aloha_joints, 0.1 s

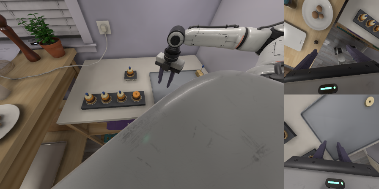R joints 60 90 -67 119 87 -84 107, 341 -421 87, 0 1 -100, -98 -22 0, 45. L joints 132 47 -110 99 119 -98 49, 427 241 317, 0 0 -100, 0 -100 0, 128. Torso joints 335. Base. Head -42 53. Camera 125 -50 516, 45 -40 -80, -67 -74 0
[2.306, 0.821, -1.915, 1.733, 2.085, -1.704, 0.862, 1.00, 1.056, 1.567, -1.172, 2.077, 1.516, -1.465, 1.862, 0.35, 0.335, 0.000, 0.000, 0.000, -0.733, 0.925]

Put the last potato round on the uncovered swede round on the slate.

[2.306, 0.820, -1.916, 1.733, 2.084, -1.704, 0.863, 1.00, 1.015, 1.697, -1.195, 2.029, 1.554, -1.382, 1.697, 0.35, 0.335, 0.000, 0.000, 0.000, -0.731, 0.925]
